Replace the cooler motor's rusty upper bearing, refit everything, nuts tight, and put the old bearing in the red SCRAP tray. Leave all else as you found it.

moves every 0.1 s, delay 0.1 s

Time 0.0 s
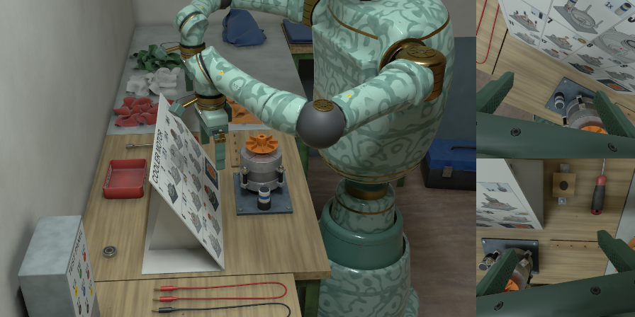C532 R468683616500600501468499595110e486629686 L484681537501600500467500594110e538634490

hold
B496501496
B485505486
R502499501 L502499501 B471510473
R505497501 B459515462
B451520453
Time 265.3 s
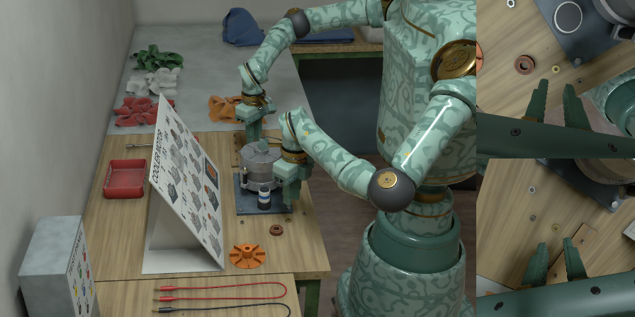C532 R509724624501600501433501426022e544654685 L532724547500600500566501575022e577674491

R501513500 L501513500
R501506500 L500506500
hold
R500500500
L501499500
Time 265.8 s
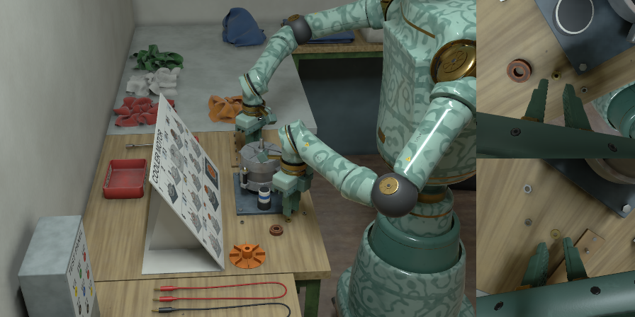C532 R509730624500600501434500425022e545658684 L532731547500600500566500575022e579677492

R501500500500500500503 L501500500500500500503
R501505500 L500505500
R501511499 L499510501
R501515499 L499514501
R500515500 L500515500
R500511500 L501511500
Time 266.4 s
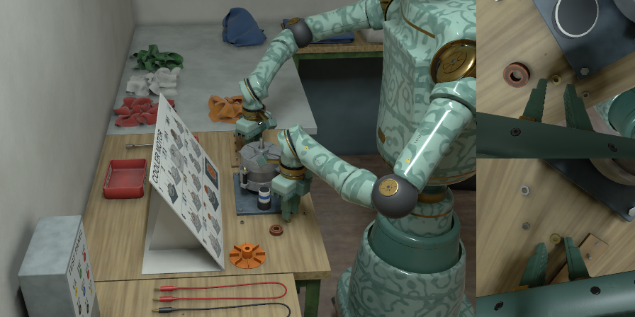C532 R509735624500600501434501425025e546660683 L532735547500600500566500575025e580679493

R501507500 L500506500
hold
R500500500
hold
L501500500
R500500500500500500485 L501500500500500500485
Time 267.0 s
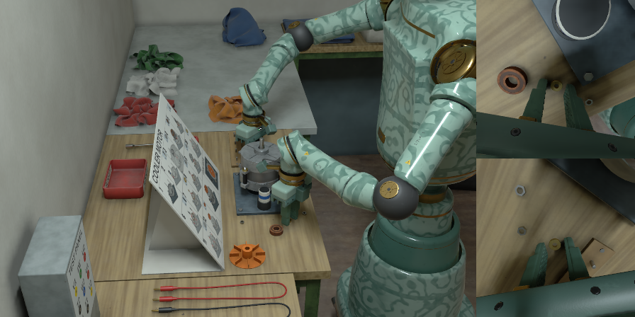C532 R509739624500600501434500425025e546662682 L532739547500600500566500575025e581680494

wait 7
L500499500
hold
hold
R501494500 L500494500
R501487500 L500488500
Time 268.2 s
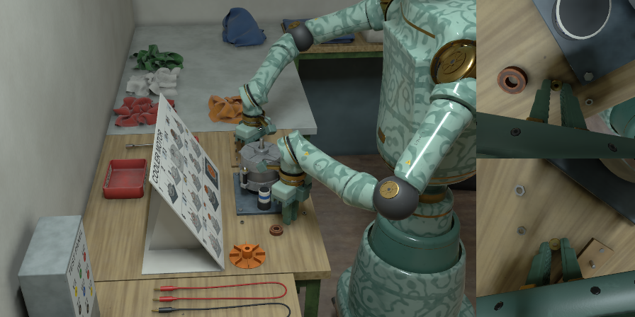C532 R509738624500600501434501425015e546662682 L532738547500600500566500575015e581680494

R500479500 L500481500
R500473500 L501474500
R500465499 L501466500
R500459497 L501460502
R497456490 L500457509e483480499
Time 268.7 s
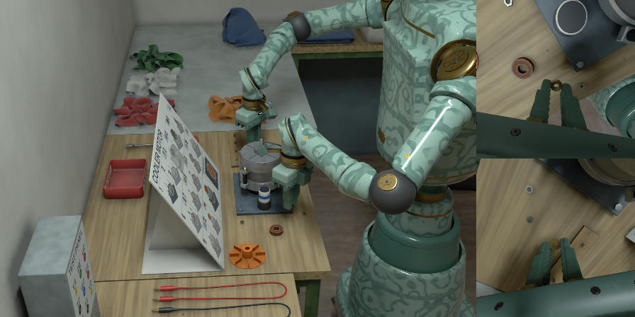C532 R509724623500600500434500425015e545655685 L532724547499600500566501575015e577675491

R494457481 L498458517
R489469469 L495469529
R486483460 L493481539
R486493460 L493491540
R488499465499500501500 L494498535e483501529
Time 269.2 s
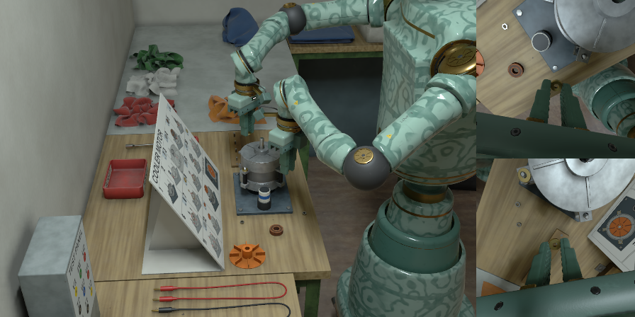C532 R504707608501600501434501425015e539645673 L529707562500600499566501575015e564664498

R492504474 L496503526e491507523
R495507483 L498507517
R497508492 L499507509
R499506497 L500505503
hold
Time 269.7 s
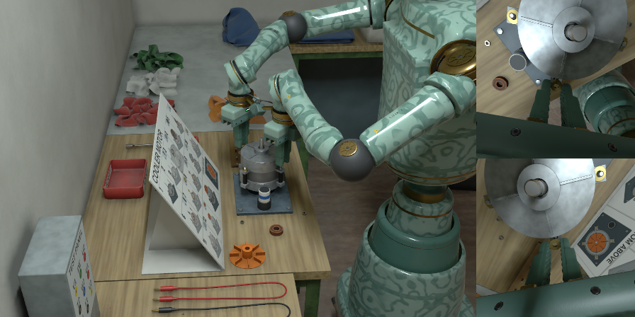C532 R500710598500600500434500425015e538647660 L527710572500600500566500575015e559666509

hold
hold
R500500501
R501501501 L500502499
R501502501 L500503499
R501503500 L501503500
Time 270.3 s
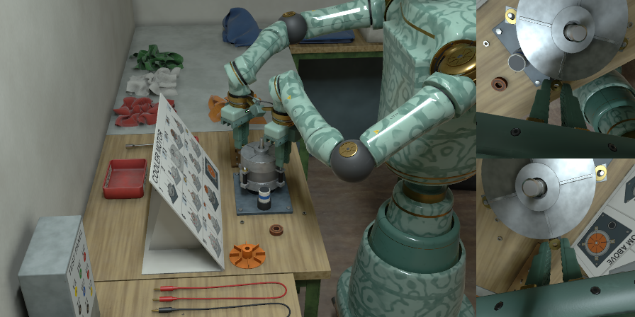C532 R500710598500600500434500425015e538648660 L527711572500600500566500575015e560667509

R500503500 L501503500
R500504500 L501504500
R501504500 L500504500
R500505500 L500505500
R500504500 L500504500
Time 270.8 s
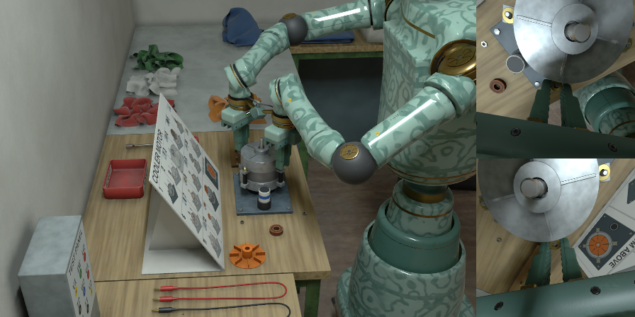C532 R500712598500600500434500425015e538649659 L528713572499600500566500575015e560669509

R500503501 L501503500
R500502501 L501502500
hold
hold
R500500500500500500510 L500500500500500500510
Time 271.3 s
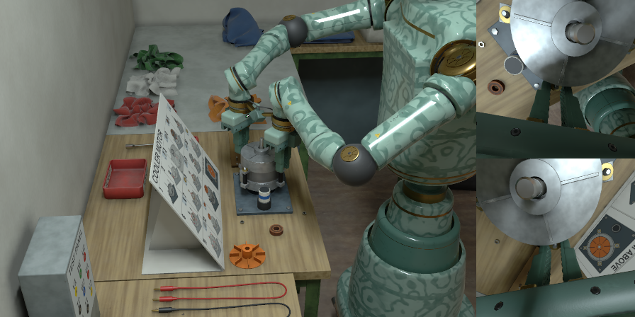C532 R500714598500600500434500425015e538650659 L528714572500600500566500575015e561670509

R500500500500500500507 L500500500500500500507
hold
hold
hold
R501500500
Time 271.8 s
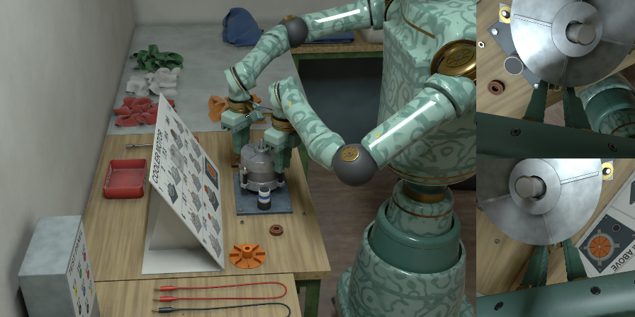C532 R500714598500600500434500425022e538650659 L527715572500600500566500575022e561670509

R501498500 L501498500
R501492500 L501493500
R501484501 L501487499500499500500
R504478506500497500500 L504480497500497500500
R510477513500493500500 L508477492500494500500
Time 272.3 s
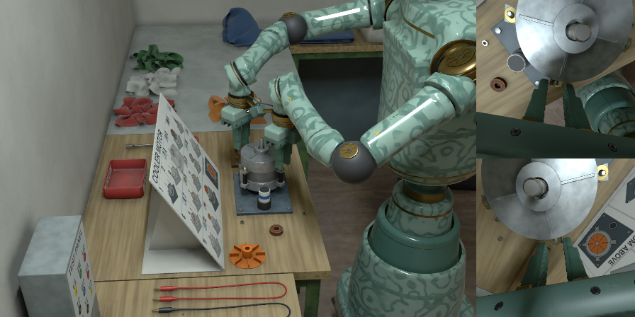C532 R500710598500600500434500425022e538648660 L528710572500600500565500576022e560668509

R518484525500487500500 L516484483500486499500
R525494535500481500500 L524494475500478499500e514492471
R528502538500479500500 L527504472500476499500
R528508538501479499500 L526512473500477499500
R524520534501482499500 L520524479500482500500
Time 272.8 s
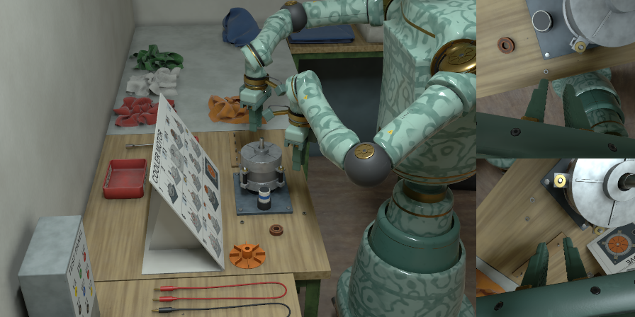C532 R512705614499600500460499408022e540645679 L538706560500600500536500593022e564661496

R519530527500485499500 L513533486500488500500
R513537518500490499500 L508535492500493499500
R508538510500495500500 L504534496500497500500e516523500
R504534505500498500500e506517501 L502529498
R502527502 L501523500
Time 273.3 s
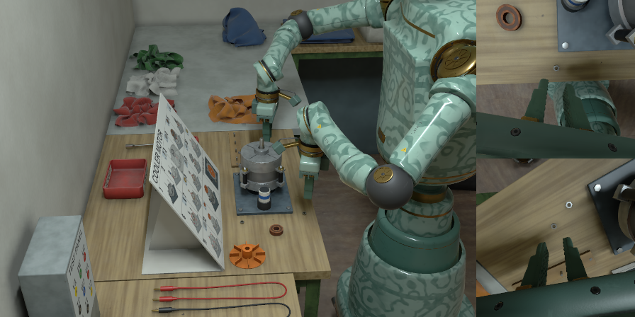C532 R520723625500600500479500402022e548656691 L544724554500600500520500598022e575670490

R501519500 L500515500
R500512500 L500510500
R500505500
hold
hold
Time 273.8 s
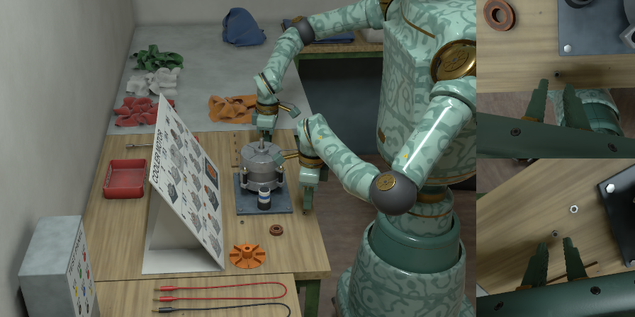C532 R520731625500600500480500402022e549661690 L544731554500600500520500598022e578675491

hold
R500505500500500500503 L500506500501499500503
R500512499 L499512500
R500515499 L500515500500500500500
R500514500 L500514501
R501511500 L500511500
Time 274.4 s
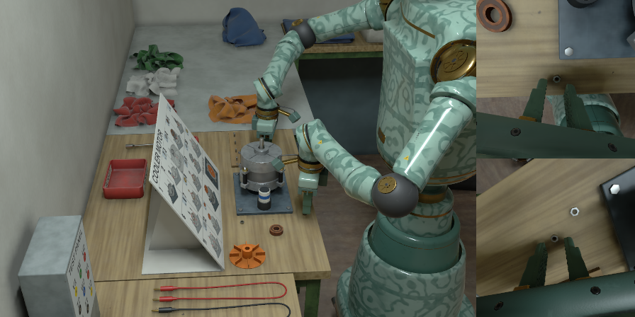C532 R520735625501600500480500402025e550663689 L544735554500600500520500598025e579677492

R501506500 L500506500
R500502500 L501502500
hold
hold
L500500500
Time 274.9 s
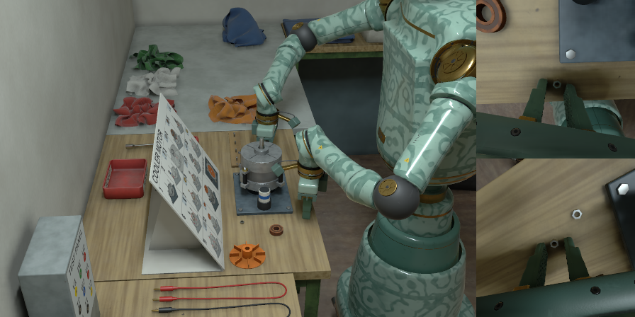C532 R520739625500600500480500402025e550665688 L544739554500600500520500598025e580679492

R501500500500500500482 L500500500500500500482
hold
hold
hold
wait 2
R500494500 L500495500
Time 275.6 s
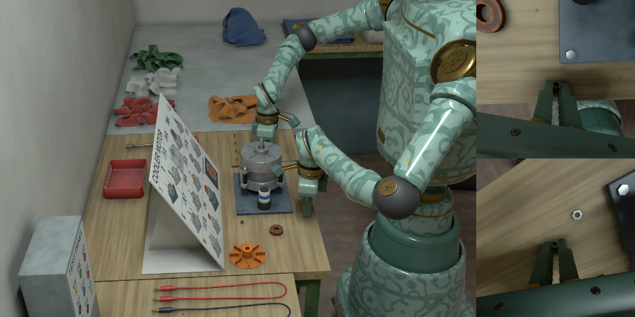C532 R520739625500600500480500402009e550665689 L544739554500600500520500598009e580679492

R500488500 L500490500
R500481501 L501484500
R500475500 L501479500
R500468499 L501473499
R499462498 L500468500
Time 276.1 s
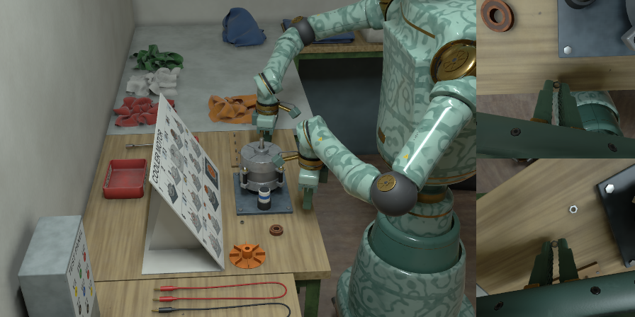C532 R520729625500600500480500402009e549661690 L544731555500600500520500598009e578676491

R496458494 L499463502
R491458487 L497461504
R484465477 L492464510
R479475469 L486469516499500499500e476483516
R475487464 L480480523
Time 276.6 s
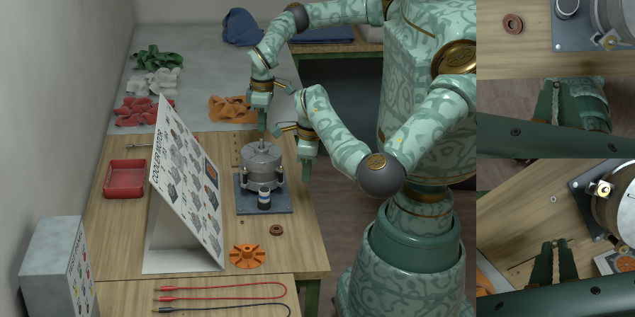C532 R514708617500600500480500402009e543649686 L541711558499600500520500598009e570664491

R474495463500499501500 L477491528
R477499466 L479497526
R480501472 L482499522
R486505480 L487503516
R491508487 L492507510
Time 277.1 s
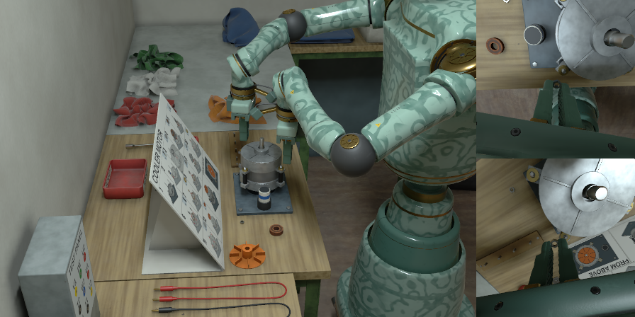C532 R501706600500600500480500402009e538647664 L530707571501600500520500598009e558661505

R496508494 L497507504
R499506498 L500505501
hold
hold
hold
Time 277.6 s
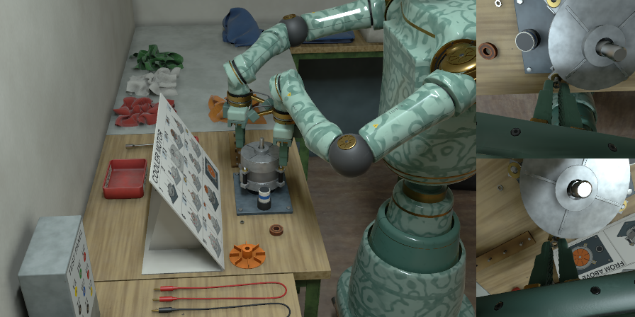C532 R500709597500600500480500402009e538649659 L528710573500600500520500598009e558663508

R501502500 L500502500
R501504500 L500504500
R500504500 L501504500
R500504500 L501503500
R501503500 L501503500500500501500
L500502500e502506500
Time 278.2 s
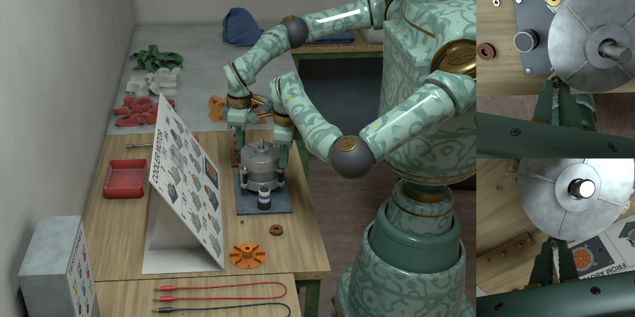C532 R499711597500600500480500402009e539650658 L528712573500600500520500598009e559664508

R501501501
L500501500
R500500500
R500500500500500499500
hold
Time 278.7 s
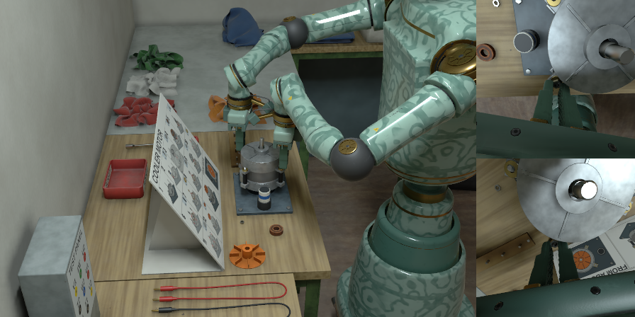C532 R500712597499600500480500402009e539651658 L528712573500600500520500598009e559665508

hold
R501501501500518500500 L500501499500517500500
R501501502500536500500 L500501498500535500500
R502501502501544500500 L499501498500544500500e505510502
R502501502501547500500 L499501498499548500500
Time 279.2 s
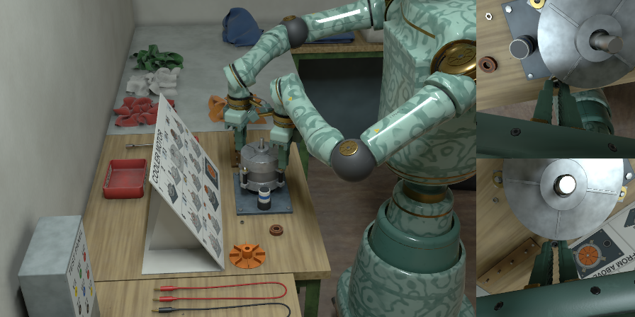C532 R500712597500600500455500411009e538650659 L528712572500600500544500590009e560666508

R503501502500548499500 L498500498499548501500
R503501501500544499500 L498500499500544501500e505510504
R502499501501527500500 L499498499500528500500
R501497501500509500500 L500497500
R501497500 L500496500
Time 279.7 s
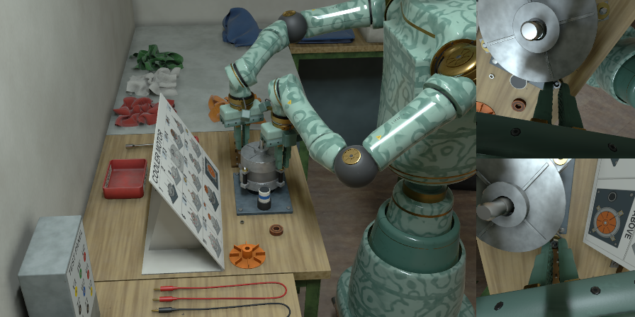C532 R500712598500600500405500467009e538647660 L527712572500600501594500533009e562671510

hold
hold
R500498500500491500505 L501498500500491501505
R499500500500480500500 L501500500500480501500
R499501500500464500500 L503501501500464500500
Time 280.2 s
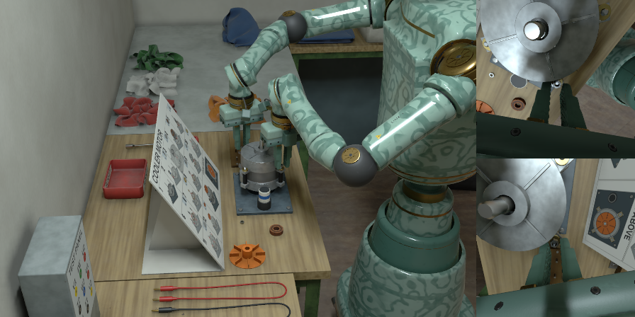C532 R500712598500600500409500459014e538647660 L527712572500600500591500541014e561670509

R498501499500450500500 L503501502501450499500e496493497
R498500498499444501500e500505497 L502500502501444499500
R499499498499446501500 L502500502500446499500
R500499498500466501500 L502499502500466500500
R501500499500488500500
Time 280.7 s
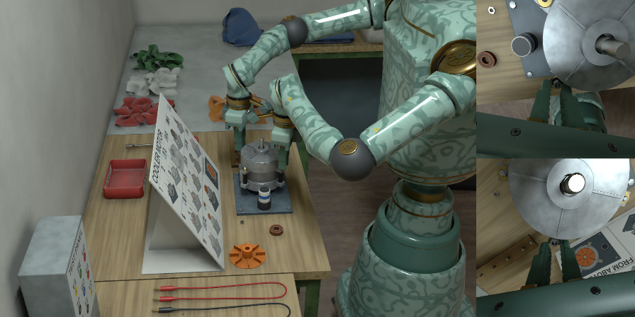C532 R499712597500600500476500403014e538650659 L528712573500600500524500597014e559666508

hold
L500499500500500500500
hold
hold
R500500501500509500493 L501500499500509500493
R500500501500520500500 L500500499500520500500e503507501
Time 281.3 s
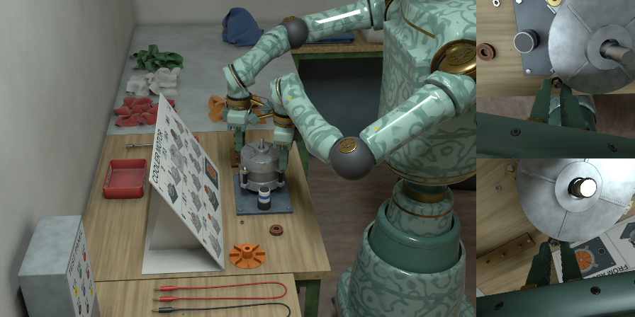C532 R499712597500600500478500402013e539650658 L528712573500600500521500598013e559665508

R501499502501536500500 L500500498500536500500
R502500503501550500500 L499500497500551500500
R503500502500557500497 L498500498499557501497e505512504
R503500502501554500500 L498500498499554501500
R502500501501533499500 L499500499500533500500
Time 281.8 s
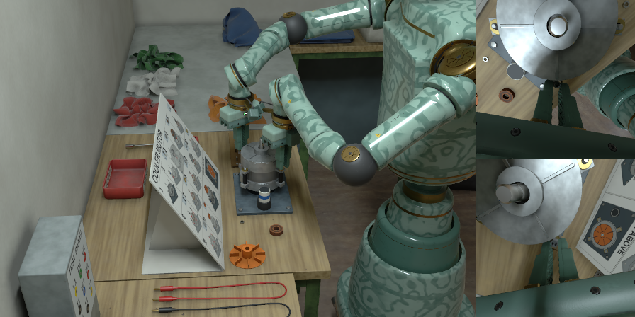C532 R500712598500600500413500451009e538648660 L528712572500600500587500550009e561669509

R501500500500511500500 L500500500500511500500
R500500500500502500500
hold
hold
R500500500500491500505 L501500500500491500505
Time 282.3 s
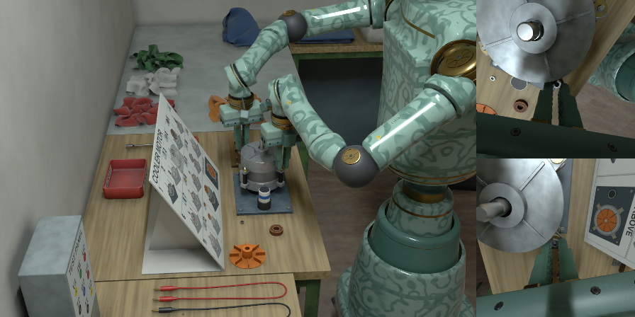C532 R500712598500600500405500468009e538647660 L527712571500600500595500532009e562671509

R499500499500480500500 L502500501500480500500
R499499499499464501500 L502500501500464500500e498495498
R498499498499450501500 L502499502500450500500
R498499498500443501500 L503499502501444499500e496490497
R499500498500446501500 L502499502501446499500
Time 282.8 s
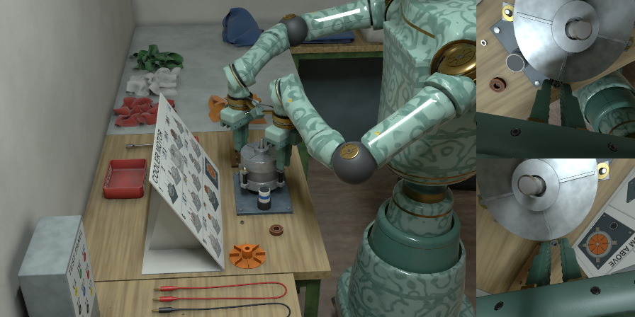C532 R500712598500600500434500425014e538649659 L528712572500600500566500575014e560668508

R500499498500467500500 L501499501500466500500
R500499499500489500500 L501499501500488500500
R500499500
hold
R501500500500501500493 L500500500500502500493
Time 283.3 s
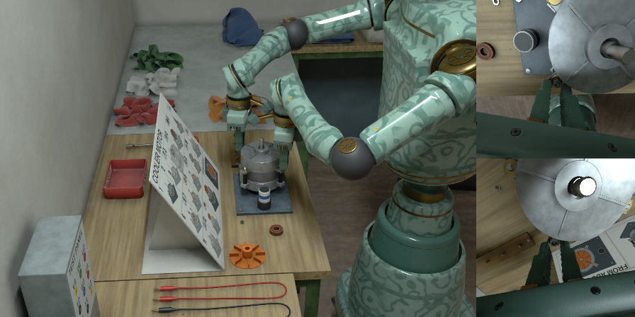C532 R499712597500600500480500402014e539651658 L529712573500600500519500598014e559665508

R501500501500508500500 L500500499500509500500
R501500501500519500500 L500499499500519500500e503506501
R502500502500536500500 L499499498500536501500
R503500502500551500497e498491504 L498499498500551501500
R503500502500557499500 L498499498500557501497
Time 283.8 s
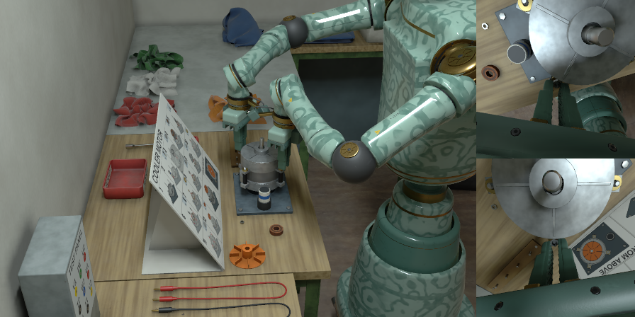C532 R499712598500600500442500418009e539650659 L528712572500600500558500582009e560667508

R504500501500554499500 L498499499499554501500e504511505
R503500500500533500500 L498499500499533500500
R501500500500512500500 L500499500500512500500
hold
hold
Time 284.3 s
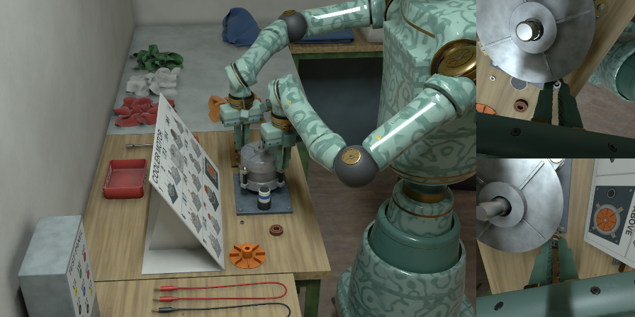C532 R500712599499600500405499469009e538647660 L527713571500600500595500531009e562671510

R500500499500491500505 L501499501500491500505
R500500499500480500500 L501499501500480500500
R499500498500463500500 L502499501501464500500
R498499498499449500500 L503500501501449500500e497493496
R498500498499443501500 L503500502500443499500
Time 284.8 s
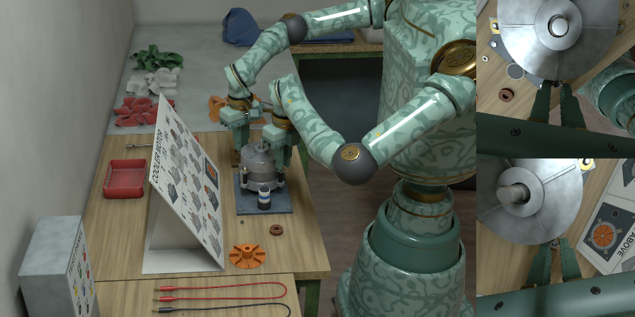C532 R500712598500600500426500433014e538648659 L528712572500600500574500567014e561669508

R498500498500446501500 L502500503500446499500
R499499499500466501500 L501499502501466500500
hold
L501499500500499500500
R501500500500500500500
